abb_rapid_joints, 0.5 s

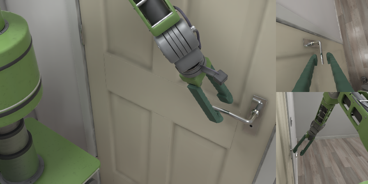R joints 79 55 85 -123 -32 -32, 351 -711 1049, 50 -25 -83, -86 0 -52, 42. Torso joints 187. Camera -345 -924 1657, 63 46 -63, 60 -80 0
MoveAbsJ [79.1,54.8,84.5,-123.0,-32.0,-32.3], vmax, fine, tool0;
g_MoveTo 42.3;
Set_torso [187.2];

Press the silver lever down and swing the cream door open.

MoveAbsJ [77.7,59.2,80.6,-121.7,-30.8,-32.7], vmax, fine, tool0;
g_MoveTo 0.0;
